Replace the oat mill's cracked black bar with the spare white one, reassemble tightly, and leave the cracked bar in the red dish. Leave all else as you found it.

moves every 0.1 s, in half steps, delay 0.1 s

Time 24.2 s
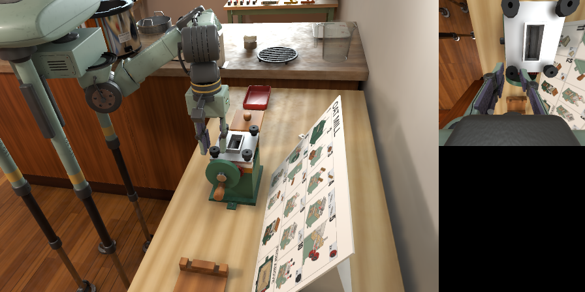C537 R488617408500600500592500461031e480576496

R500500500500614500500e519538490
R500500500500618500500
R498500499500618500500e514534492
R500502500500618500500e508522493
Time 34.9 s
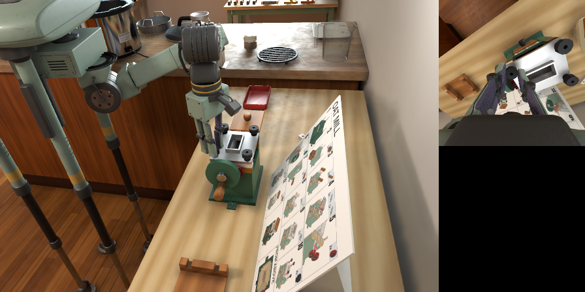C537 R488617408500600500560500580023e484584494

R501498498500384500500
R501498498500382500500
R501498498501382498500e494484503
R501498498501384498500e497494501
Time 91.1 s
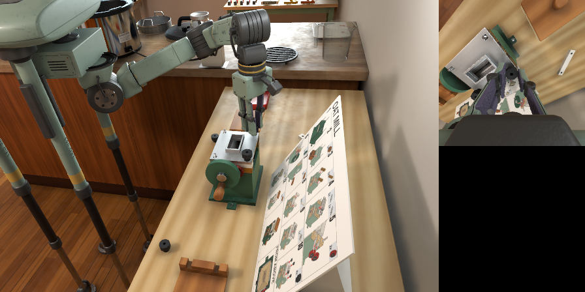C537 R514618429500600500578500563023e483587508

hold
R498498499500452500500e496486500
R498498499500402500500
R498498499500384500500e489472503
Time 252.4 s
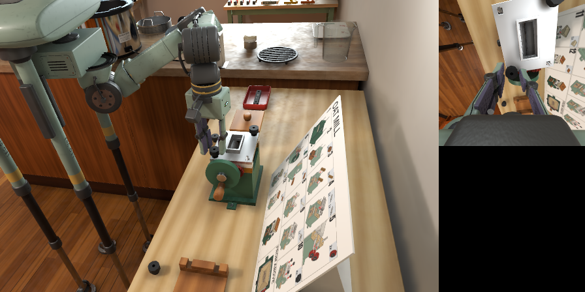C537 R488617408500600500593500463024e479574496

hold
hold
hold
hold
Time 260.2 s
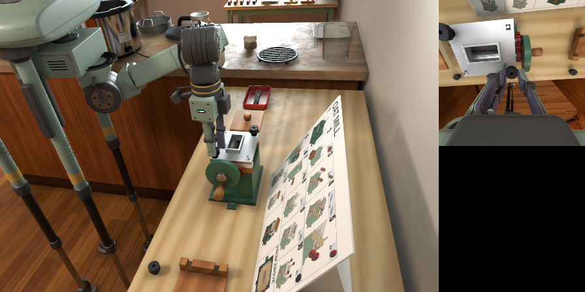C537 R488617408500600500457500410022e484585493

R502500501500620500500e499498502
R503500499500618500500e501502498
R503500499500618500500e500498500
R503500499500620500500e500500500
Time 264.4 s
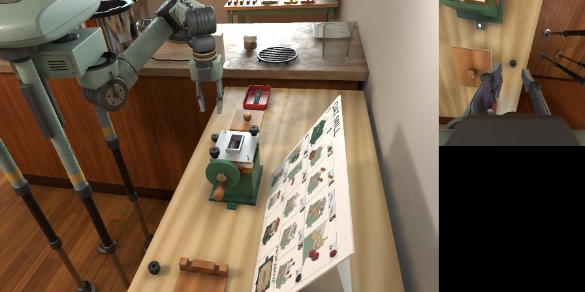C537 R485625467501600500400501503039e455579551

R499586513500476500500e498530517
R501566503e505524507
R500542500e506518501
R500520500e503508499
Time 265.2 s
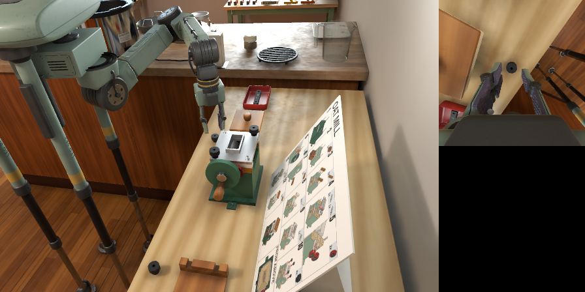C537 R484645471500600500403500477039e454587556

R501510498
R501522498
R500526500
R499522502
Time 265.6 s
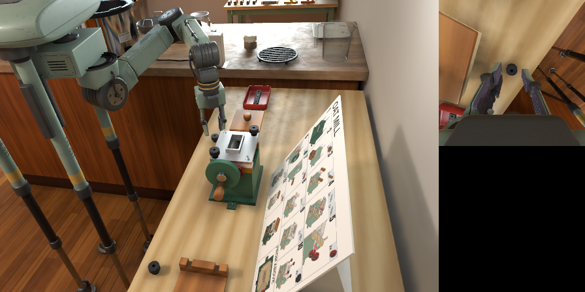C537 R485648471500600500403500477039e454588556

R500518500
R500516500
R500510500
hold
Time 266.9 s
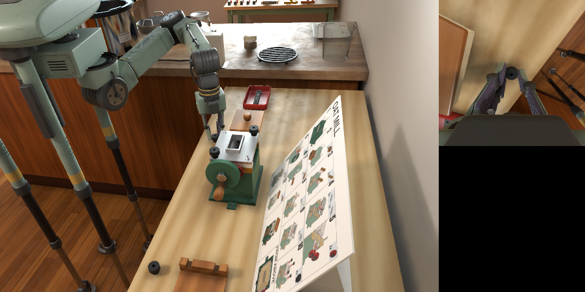C537 R485652471500600500403500477023e455591557

hold
hold
R500476500
R500450500500496500500e491472495
R501420498500480500500e487454491
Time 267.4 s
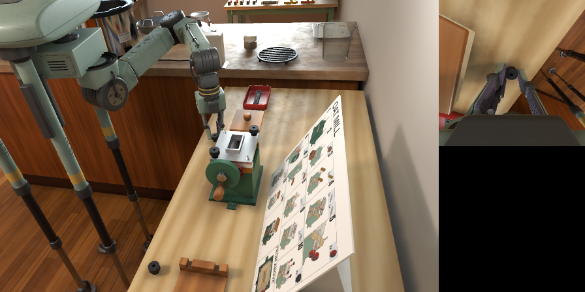C537 R485650471500600500403500477023e455590557

R501402494500458500500e494460485
R503406486500428500500e505466478
R506424476501402503500e514468471
R511438463499392502500e526474462
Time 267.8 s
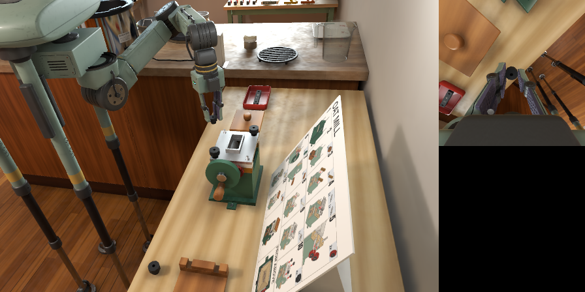C537 R485629469500600500419500441023e454580552

R513444452500388500500e532476454
R514452446500390500500e538482448
R515452440500388500500e544488442
R516456438500388500500e537482438
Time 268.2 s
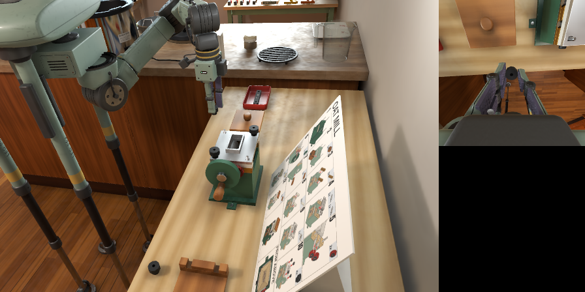C537 R487619460500600500479500402023e460576544

R516462438500390500500e532482438
R518470434498390499500e537494436
R520480431499388497500e537496433
R519494428500388500500e532496433
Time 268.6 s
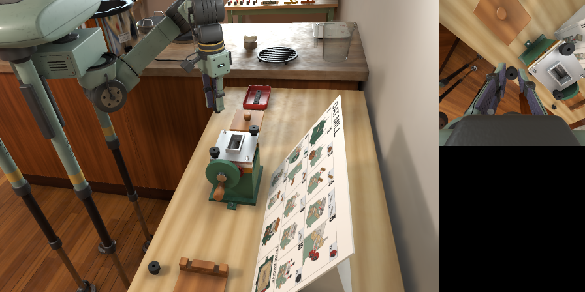C537 R491610447500600500558500418023e468573531

R516508434500400500500e523494442
R510522457498436499500e514498467
R503528486499478497500
R502520501
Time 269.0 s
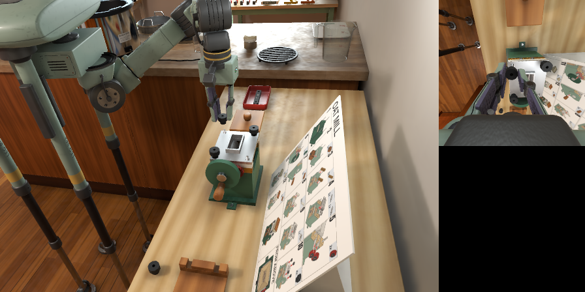C537 R494612433500600500597500474023e473572518

R501508503
hold
hold
R500508500
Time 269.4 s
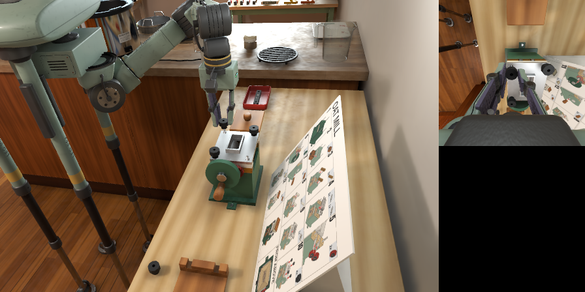C537 R494614433500600500597500475023e473573519

R500514500
R500516500
R500514500
R500510500
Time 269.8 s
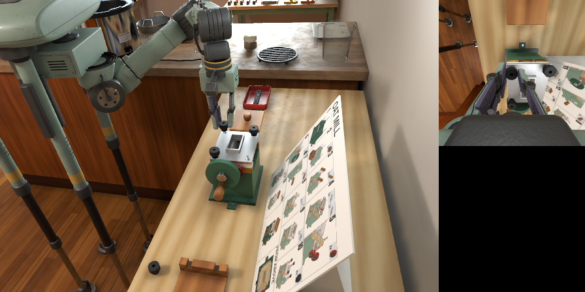C537 R494616433500600500597500475023e474574519

hold
hold
R500502500500548500500
R500502500500596500500
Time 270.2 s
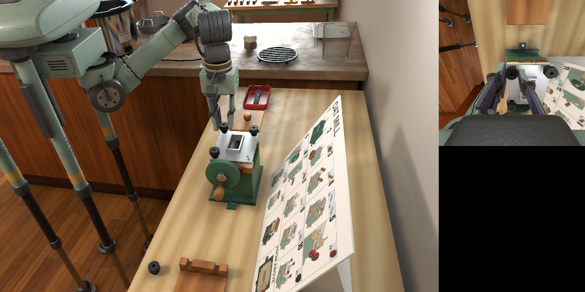C537 R494617433500600500596500471023e474574519

R500502500500614500500e523546495
R500502500500616500500
R500502500500618500500e515528494
R500502500499620502500e505512498
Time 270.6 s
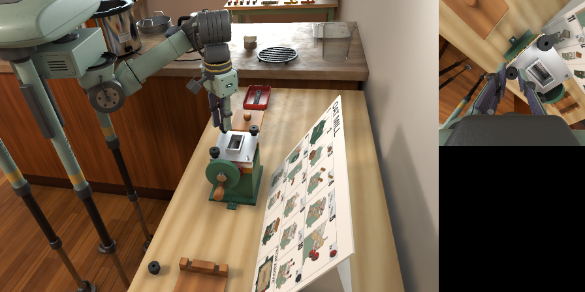C537 R494617433500600500543500410023e479583518

R500502500500620500500e497496501
R500502500500616500500e500502500
R500502500500618500500e499500502
R502502501500618500500e503504499
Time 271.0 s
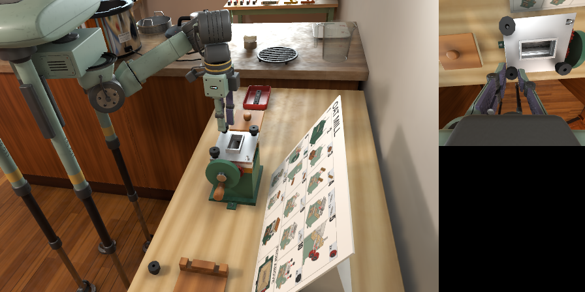C537 R494617433500600500458500409023e479584518

R502502501500616500500e499496502
R502502501500616500500e503504499
R502502501500618500500e499500502
R502502501500616500500e499500502
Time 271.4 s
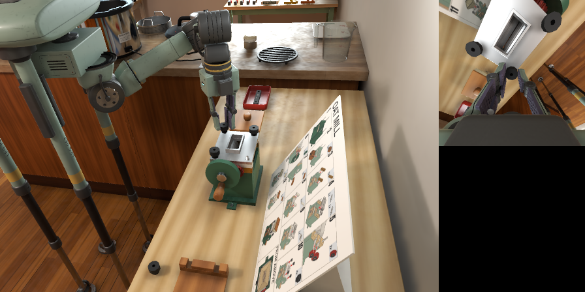C537 R494617433500600500403500474023e480585518

R502502501500616500500e499500502
R502502501500616500500e502504501
R502502501500618500500e500502500
R503502499500616500500e497496501
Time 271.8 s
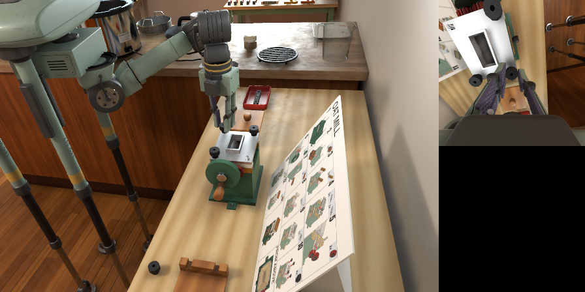C537 R494617433500600500418500557023e480585518

R503502499500618500500e500500500
R503502499500618500500e500500500
R503502499500618500500e503504499
R503502499500616500500e500500500
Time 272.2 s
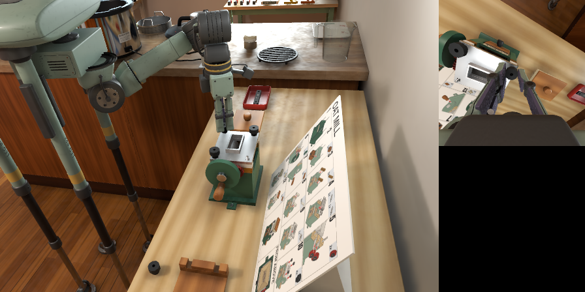C537 R494617434500600500502500600023e479585518

R501502498500616500500e503506499
R501502498500616500500e499500502
R501502498500616500500e503506499
R501502498500610500510e509520496
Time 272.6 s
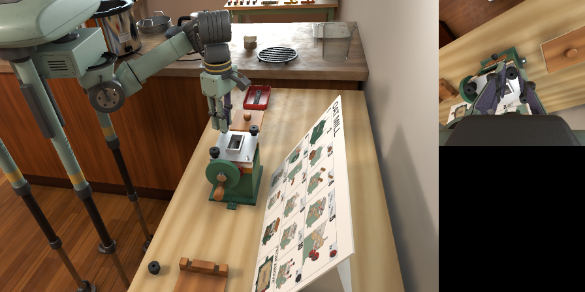C537 R494617434500600500578500563023e480585518

R501502498500568500508
R500500500500524500500
hold
R500500500
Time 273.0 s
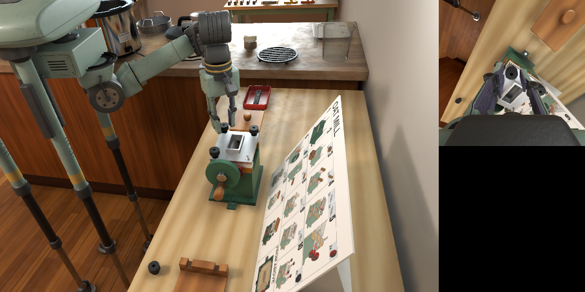C537 R494617433500600500593500537031e481588517

hold
hold
hold
R500498500500452500500e492484507
R500498500500404500500e483464511
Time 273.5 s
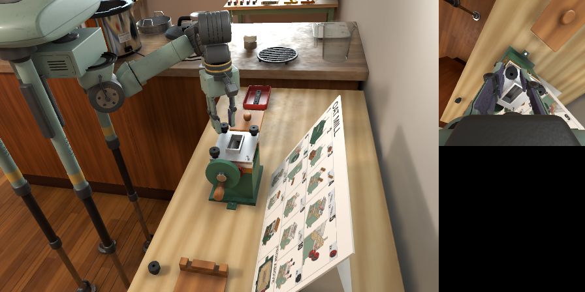C537 R494618433500600500591500540031e480587517

R500500500500384500500e478456511
R500500500500386500500e476456510
R500500500500382500500
R500498500500384500500e488478505
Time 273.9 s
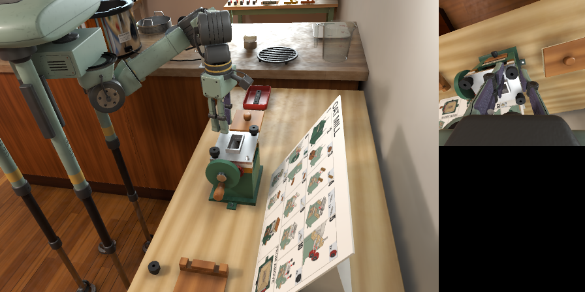C537 R494617433500600500530500595031e476577519

R500500500500382500500
R500500500500384500500e499498502
R500500500500384500500e506514501
R500500500500382500500e502504501
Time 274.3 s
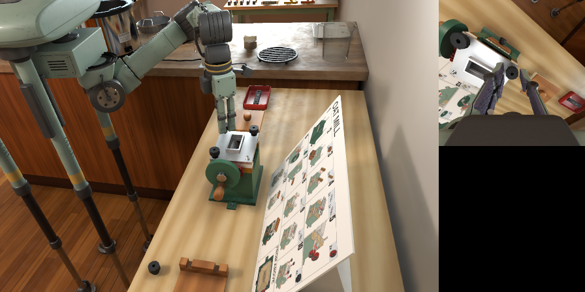C537 R494617433500600500447500585031e475577519

R500500500500382500500e500502500
R500498500500382500500e499498502
R500500500500384500500e500500500
R500500500500382500500e500500500
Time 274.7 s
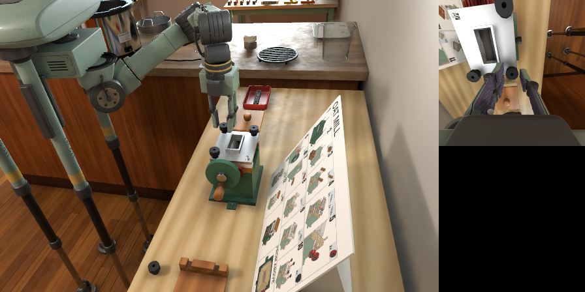C537 R494617433500600500403500524031e475576519

R500500500500386500500e497496501
R500500500500384500500e500500500
R500500500500384500500e498496499
R500500500500382500500e500500500
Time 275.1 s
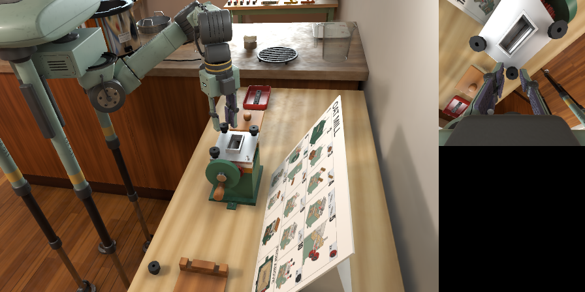C537 R494617433500600500425500433031e475576519

R500500500500382500500e505508498
R500500500500382500500e502502501
R500500500500384500500e500502500
R500500500500384500500e498498499
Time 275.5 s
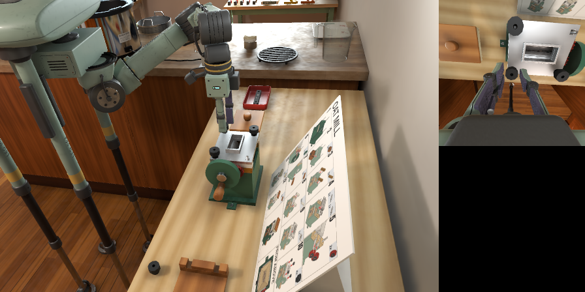C537 R494617433500600500504500400031e475576519

R500500500500384500500e500500500
R500498500500384500500e500500500
R500500500500386500500e497496501
R500500500500390500483
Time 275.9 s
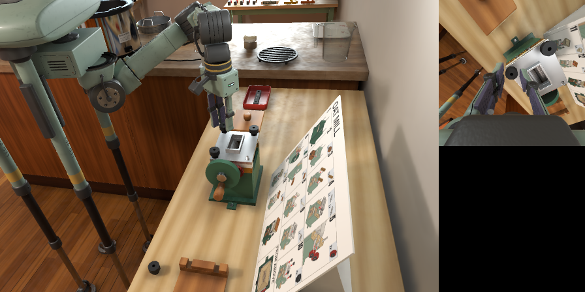C537 R494617433500600500571500430031e475576519

R500500500500432500500
hold
R500500500
hold
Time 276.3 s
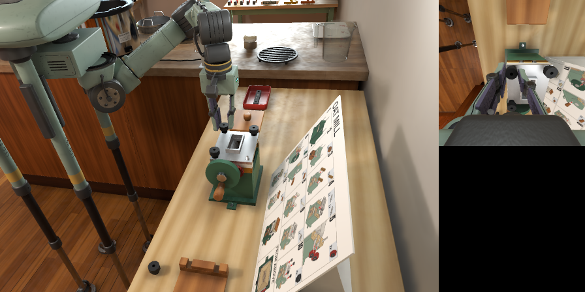C537 R494617433500600500597500475023e473573519

R500500500500500500500
hold
hold
hold
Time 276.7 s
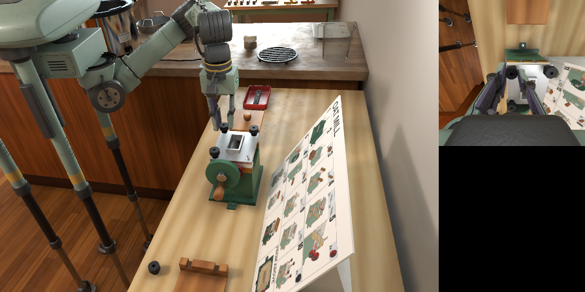C537 R494617433500600500597500475023e473573519

hold
R500500500500548500500
R500500500500596500500e522538498
R500500500500616500500
R500500500500616500500e523544495
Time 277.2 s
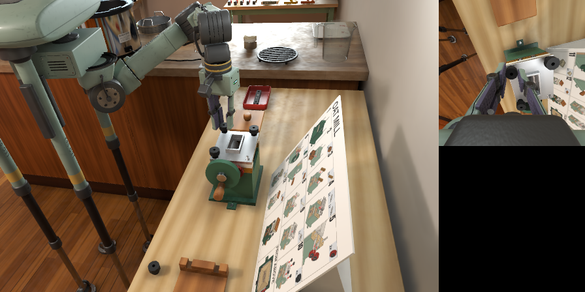C537 R494617433500600500577500436022e477580519

R500500500500618500500e520540493
R500500500500614500500e505512498
R502500501500616500500e503508499
R502500501500616500500e499500502
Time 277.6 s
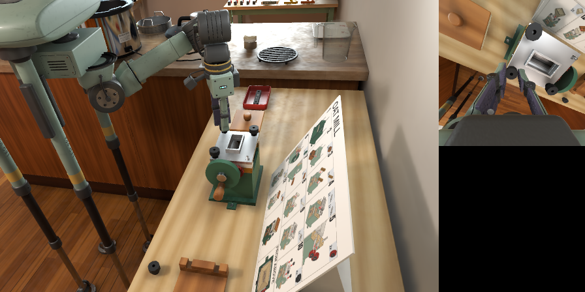C537 R494617433500600500510500400022e479584518

R502500501500618500500e497496501
R502500501500616500500e499498502
R502500501500616500500e502504501
R502500501500616500500e501502498
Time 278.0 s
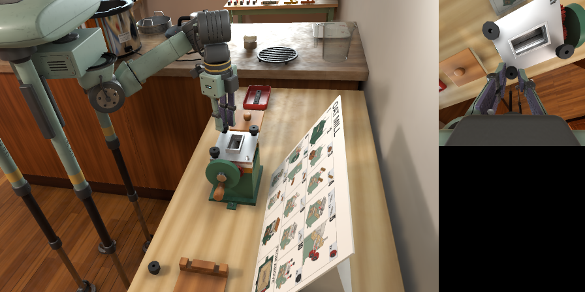C537 R494617433500600500431500428022e479585518

R502500501500616500500e497494501
R503500499500616500500e500500500
R503500499500616500500e500498500
R503500499500618500500e501502498
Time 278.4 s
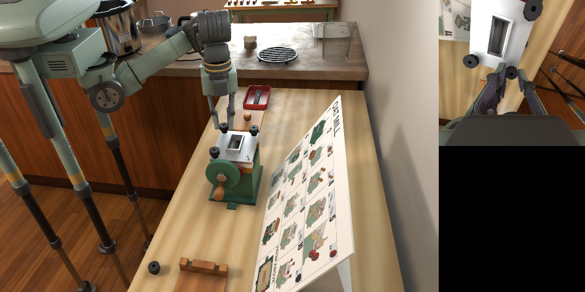C537 R494617433500600500402500518022e479585518

R503500499500616500500e497494501
R503500499500616500500e503506499
R503500499500618500500e500498500
R501500498500616500500e498496499
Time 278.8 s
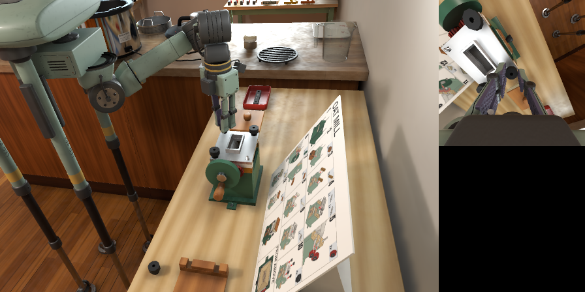C537 R494617434500600500441500581022e480585518

R501500498500616500500e497496501
R501500498500618500500e501502498
R501500498500618500500e500500500
R501500498500618500500e506512497
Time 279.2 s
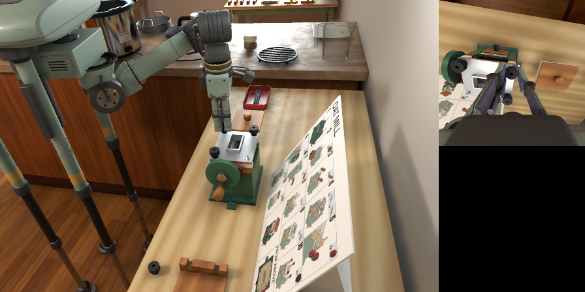C537 R494617434500600500522500597022e479585518

R501500498500616500500e503504499
R501500498500608500510e503504499
R500500500500570500508
hold
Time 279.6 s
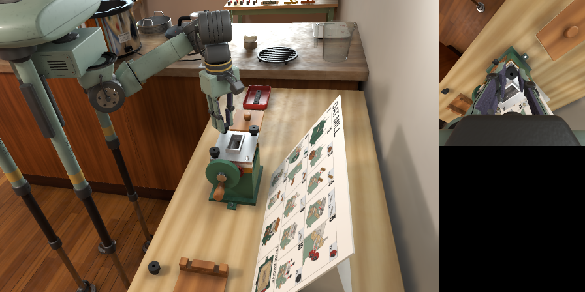C537 R494617433500600500588500548023e480586517

R498502499500504500500
R498500499
R500500500
hold
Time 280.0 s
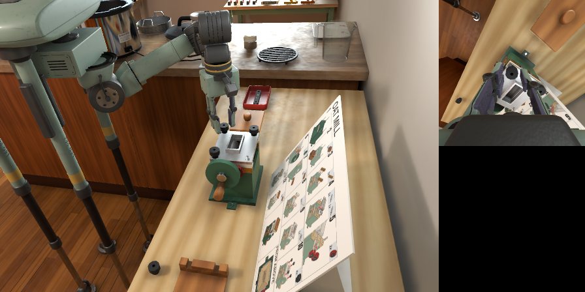C537 R494617433500600500593500537032e481587517

hold
hold
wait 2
R500500500500452500500e490480506
R500500500500404500500
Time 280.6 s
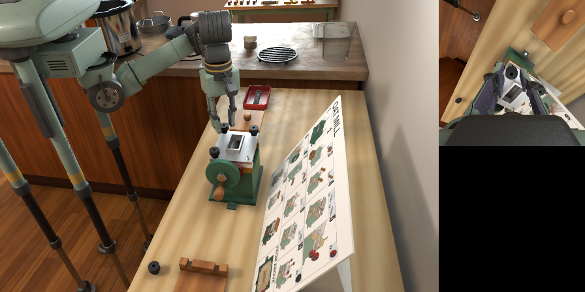C537 R494618433500600500587500549031e480586518

R500500500500384500500e478456511
R500500500500382500500
R500500500500382500500
R500500500500382500500e489482503
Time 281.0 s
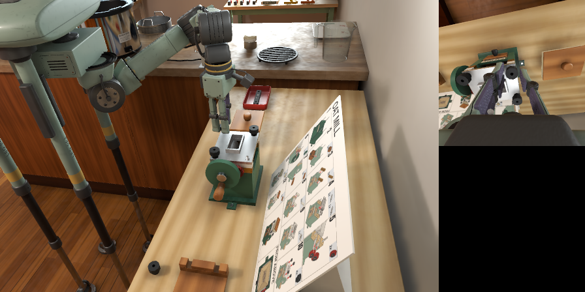C537 R494618433500600500519500598031e476577519

R500500500500384500500e497498501
R500500500500384500500
R500500500500384500500e500500500
R499498502500386500500e502502501
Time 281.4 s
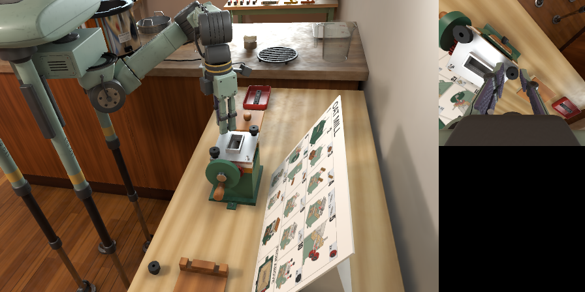C537 R494618433500600500446500584031e475576519

R500500500500384500500e502502501
R500500500500382500500e500500500
R500500500500386500500e500500500
R500500500500382500500e503504499
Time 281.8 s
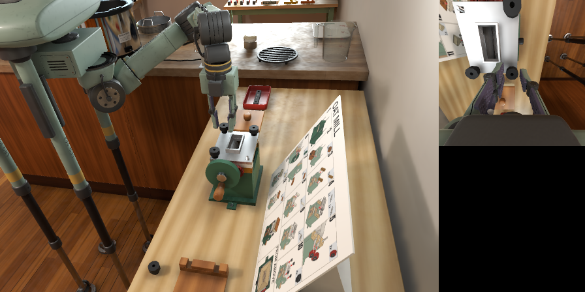C537 R494617433500600500400500503031e475576519

R500500500500382500500e503504499
R500500500500382500500e499498497
R500500500500386500500e500502500
R500500500500382500500e497496501
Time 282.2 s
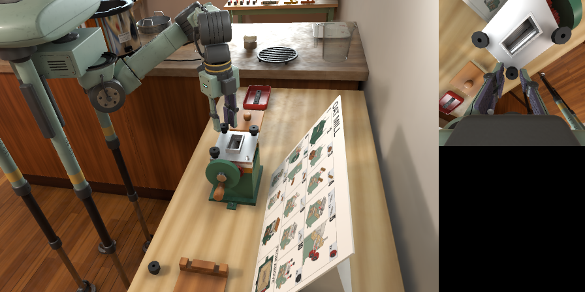C537 R494617433500600500433500426031e475577519

R500500500500382500500e500500500
R500500500500384500500e500498500
R500500500499382502500e500500500
R500500500500384500500e500502500
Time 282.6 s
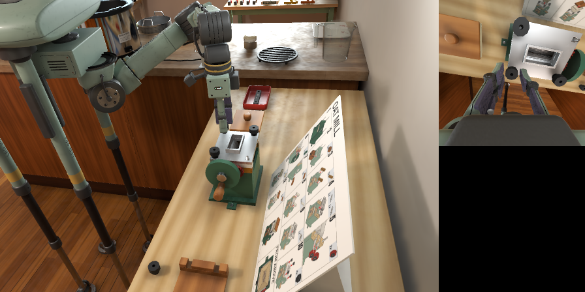C537 R494617433500600500504500400031e475576519

R500500500500384500500e500502500
R500500500500384500500e503504499
R502500501500384500500
R500500500500390500483
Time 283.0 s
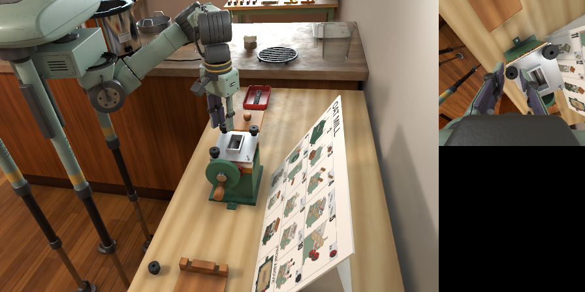C537 R494617433500600500578500438031e475576519

R500500500500430500500
hold
R500500500500496500500
R500500500
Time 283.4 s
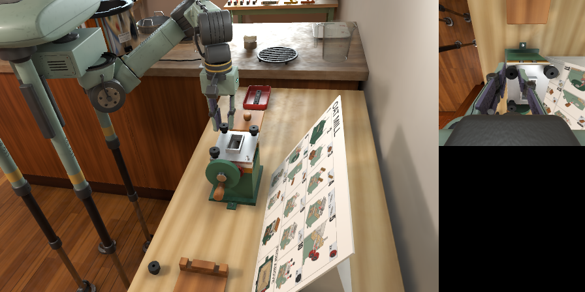C537 R494617433500600500597500476023e473572520

hold
hold
hold
hold
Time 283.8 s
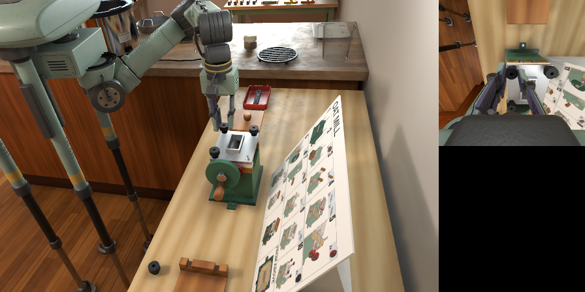C537 R494617433500600500597500476023e473572520

hold
R500500500500548500500
R500500500500598500500e523540499
R500500500500614500500
R500500500500614500500e523544495
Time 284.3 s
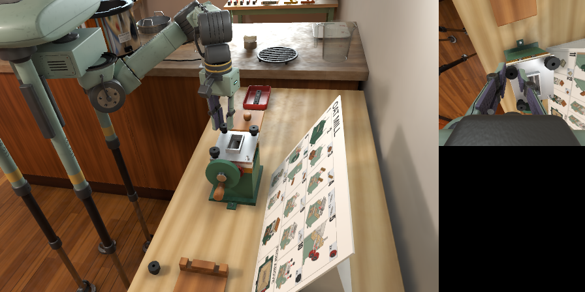C537 R494617433500600500582500443022e475577519

R500500500500616500500
R502500501500616500500e511524497
R502500501500618500500e503508499
R502500501500618500500e496494503
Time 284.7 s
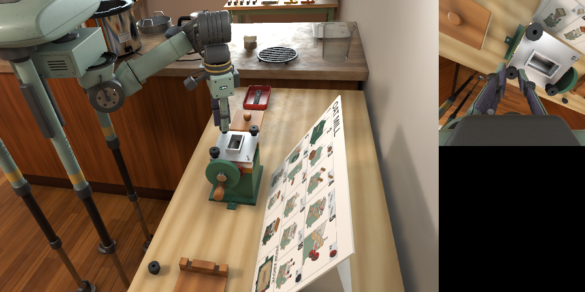C537 R494617433500600500511500401022e480585518

R502500501500616500500e502504501
R502500501500618500500e499498502
R502500501500616500500e500500500
R502500501500616500500e497496501
